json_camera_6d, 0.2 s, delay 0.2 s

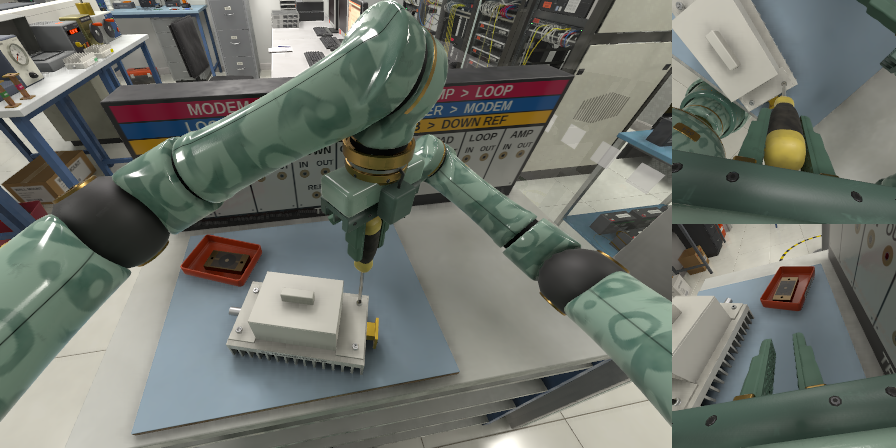R -4 -22 547, -86 47 18, -22 -68 70, 20. L 41 27 366, 0 72 70, 79 -43 44, 29. Base. Head -7 44. Camera 494, 0 -72 -70
{"right": {"position": [-0.004, -0.022, 0.547], "rotation": [-0.454, -0.568, -0.686, -0.217, -0.676, 0.704], "gripper": 0.020}, "left": {"position": [0.041, 0.027, 0.366], "rotation": [-0.617, -0.550, 0.563, 0.787, -0.428, 0.444], "gripper": 0.029}, "base": [0.000, 0.000, 0.000], "head": [-0.124, 0.770]}

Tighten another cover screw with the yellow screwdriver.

{"right": {"position": [-0.004, -0.022, 0.548], "rotation": [-0.454, -0.569, -0.686, -0.217, -0.676, 0.704], "gripper": 0.020}, "left": {"position": [0.041, 0.021, 0.362], "rotation": [-0.871, -0.343, 0.351, 0.491, -0.603, 0.628], "gripper": 0.000}, "base": [0.000, 0.000, 0.000], "head": [-0.124, 0.770]}
